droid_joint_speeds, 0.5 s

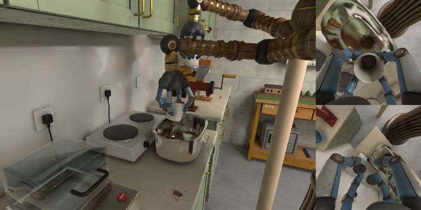R joints 65 105 -76 112 109 -97 -39, 596 -325 455, 0 0 -100, 0 100 0, 59, tips 0 -43 178, 36 0 178, 0 36 178, -36 0 178. L joints -75 82 89 108 -81 -101 -31, 580 -24 235, -10 -10 -99, -100 -2 10, 66, tips 0 45 177, 43 0 177, 0 -41 177, -42 1 177. Torso joints 477. Camera 329 789 516, 36 -88 -30, -92 -39 2

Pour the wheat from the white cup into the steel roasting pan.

[0.00, -0.01, 0.01, 0.00, 0.00, -0.02, 0.00, 0.69, 0.000, 0.006, 0.000, 0.000, 0.000, -0.001, 0.000, 0.000, -0.001, 0.000, 0.000, -0.001, 0.34, 0.27, 0.39, 0.61, 0.12, 0.05, 0.20, 0.74, 0.000, 0.000, 0.000, 0.000, 0.000, 0.000, 0.000, 0.000, -0.003, 0.000, 0.000, 0.000, -0.003]
